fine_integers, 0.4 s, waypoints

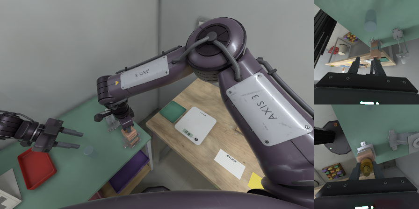R 435 120 118, 1 0 -100, 88 47 0, 35. L 359 306 169, 3 -72 -70, 100 3 0, 40. Base. Camera 131 -2 648, 64 -5 -77, -8 -100 0
43500,11996,11792,16188,26848,3,3521,35948,30587,16856,17174,17713,-7237,3969,0,0,0

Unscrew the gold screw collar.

43500,11996,11792,5940,30806,9,4721,36035,30508,16892,17172,17722,-7237,3969,-15,-8,3
